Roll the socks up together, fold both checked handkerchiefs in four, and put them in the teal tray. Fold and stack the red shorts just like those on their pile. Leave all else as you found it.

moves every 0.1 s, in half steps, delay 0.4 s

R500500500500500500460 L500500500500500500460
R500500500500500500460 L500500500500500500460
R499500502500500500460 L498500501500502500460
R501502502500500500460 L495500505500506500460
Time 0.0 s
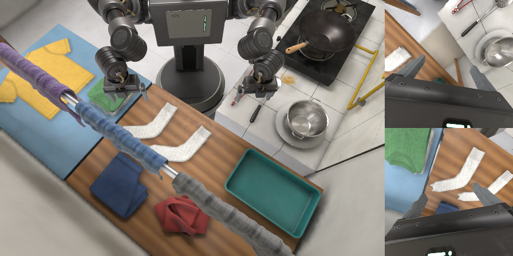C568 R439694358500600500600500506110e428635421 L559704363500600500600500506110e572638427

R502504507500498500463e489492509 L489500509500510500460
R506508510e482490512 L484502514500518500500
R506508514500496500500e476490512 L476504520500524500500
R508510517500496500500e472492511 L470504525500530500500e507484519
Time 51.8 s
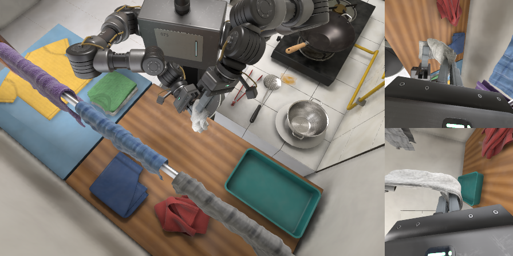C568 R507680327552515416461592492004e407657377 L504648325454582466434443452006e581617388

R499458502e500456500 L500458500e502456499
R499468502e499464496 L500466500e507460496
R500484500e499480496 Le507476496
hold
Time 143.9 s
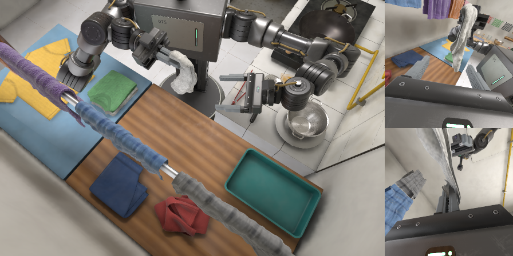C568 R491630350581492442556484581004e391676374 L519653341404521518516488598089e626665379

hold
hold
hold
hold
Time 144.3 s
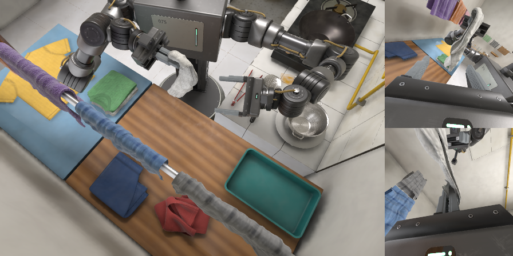C568 R491630350581490442555480581004e392677374 L518655341404516521515467593089e626667379

R498498499503500497500 L497504503515500498500
R497496497504500495500 L496510505532500497500
R497496497504500493500 L494514507543500496500
R499496498506498493500 L495516505543500496500
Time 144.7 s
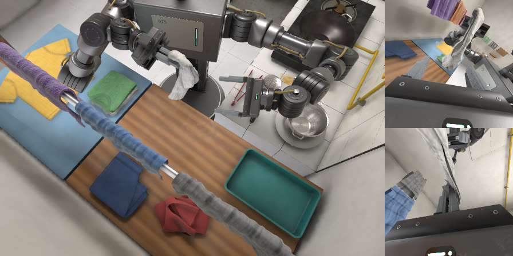C568 R491630350581490442555481581004e392677374 L518655341404516521515467593089e626667379

R499496498506498493500 L494516507543502496500
R499496498504498495500 L494514507543502496500
R497496497504500495500 L494514507543502496500
R497494497504500493500 L495514505543500496500
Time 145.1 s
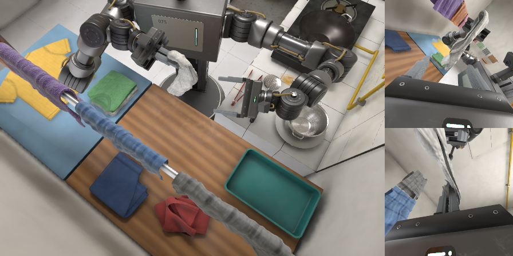C568 R490629349581489442555477581004e392678374 L517657342404513524514448584089e626669379

R497494497504500493500 L494514507543500496500
R499496498504498493500 L494514507541500495500
R499496498506498493500 L493514504541502495500
R499496498506498493500 L493514504543502496500
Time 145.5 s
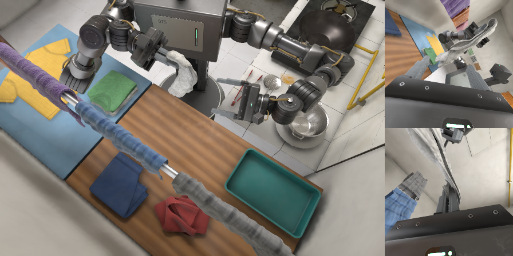C568 R490628349581487442553472580004e392680374 L516661343405508529512423563089e626673377

R499494498505500495500 L495514505543500496500
R499496498504500495500 L495514505543500496500
R498494499504500495500 L495512505541500495500e501512502
R497496497504498493500 L493514504543502496500e500512500
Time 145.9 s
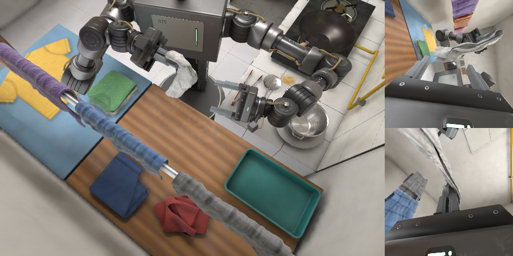C568 R490627348581486443551467580004e392681374 L515663344405503531510408539089e625677376

R497496497504498493500 L493514504543502496500
R497498497504498493500 L495516505543502496500
R498496499504500495500 L495514505541502495500
R498496499503500497500 L495514505541502495500
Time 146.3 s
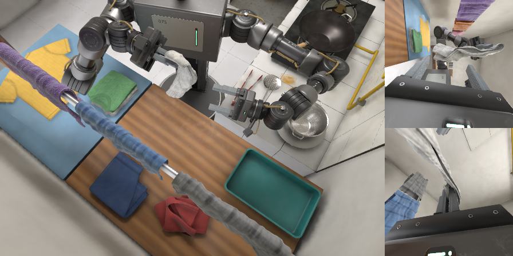C568 R489626348580484443549463579004e393682374 L514666345405497531506401511089e625680376

R500496500503500497500 L491514504541504493500
L490516506541506493500
L490518506542506491500
L490518506542506491500
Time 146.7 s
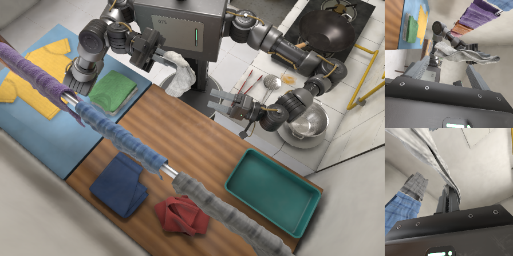C568 R489626347580483443547460578004e393683373 L513669345405492531503402482089e625683377

L490518506542506491500
L491516504540508493500
L491516504540508493500
L489518503541508493500
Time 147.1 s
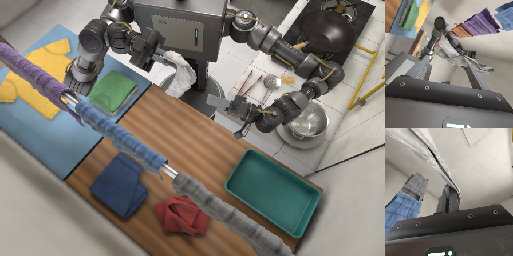C568 R489626347580483443547458578004e393683373 L511672346406488532496411455089e624686376

L488518505542506491500e495510496
L490518506540508491500
L490516506540508491500
L491518504541508493500
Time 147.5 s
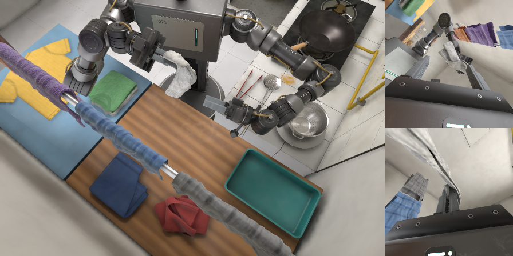C568 R489626347580483443547458578004e393683373 L509676347407484533489427433089e623690375

L491516504541506493500
L491516504541506493500
L488516505540508491500
L488518505540508491500
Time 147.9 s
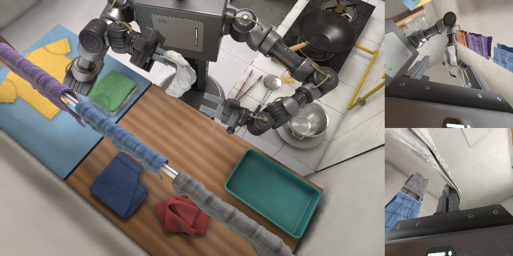C568 R489626347580483443547458578004e393683373 L507679348407481533481449416089e622693374

L489516503540508493500
L491516502535506493500
L493512502528504496500
L495508503522504496500
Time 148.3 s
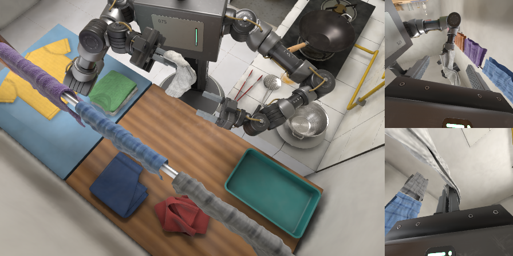C568 R489626347580483443547458578004e393683373 L505682349408477531474476406089e621696374

L498504501513502498500
L498504501507502498500
hold
hold
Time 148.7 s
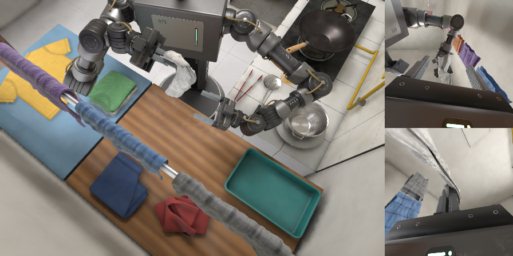C568 R489626347580483443547458578004e393683373 L504685349408475529470497405089e620699374

hold
hold
hold
hold
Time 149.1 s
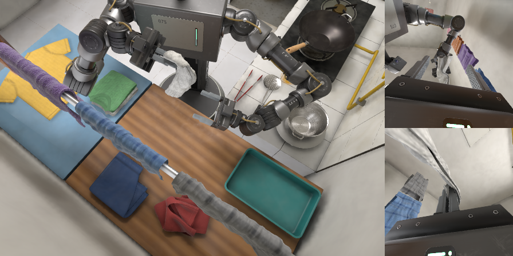C568 R489626347580483443547458578004e393683373 L503685349408475529470500405089e620700374

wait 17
L500498500500498500500
L498496501499496502500
L492490506501492504500e507496504
L488486513501488504500
L482476520502480507500
L477470523502472509500
L472466525501470511500
L470464525501470513500
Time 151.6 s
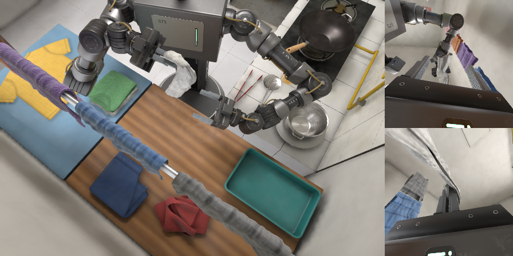C568 R489626347580483443547458578004e393683373 L502684350407473526473500404089e620699374

L465468521501476511500
L463472514502482507500
L459476507501488504500
L457476504
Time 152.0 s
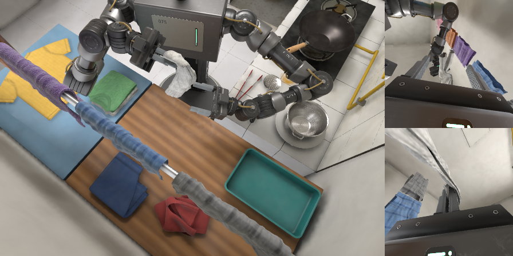C568 R489626347580483443547458578004e393683373 L497678355406466507493499400089e622701376

L456480502
L458482501
L467488499
L475490499e475496478
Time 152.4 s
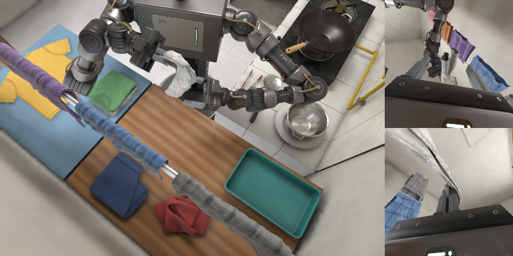C568 R489626347580483443547458578004e393683373 L490673357407463498502500400089e618703372

L485494500e487494486
hold
L498498499
hold
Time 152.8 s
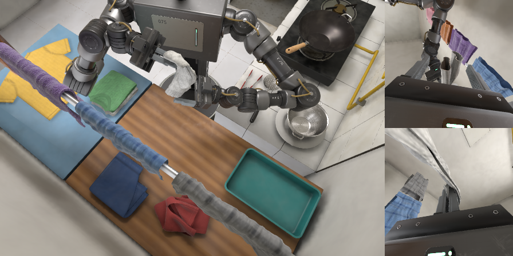C568 R489626347580483443547458578004e393683373 L483670357407462498502500400089e610705366

hold
hold
L500500500500500500460
L500500500500500500460
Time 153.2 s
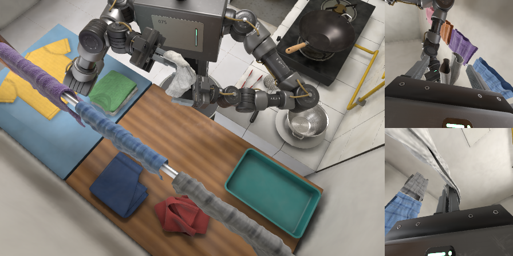C568 R489626347580483443547458578004e393683373 L481669357407462498502500400089e608704364

L500500500500500500460
L500500500500500500460
L500500500500500500460
L500500500500500500460
L500500500500500500469
hold
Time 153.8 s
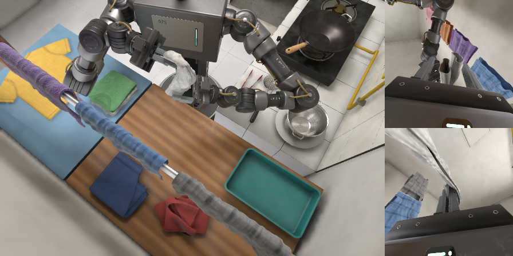C568 R489626347580483443547458578004e393683373 L481669357407462498502500400052e608704364

hold
hold
hold
hold
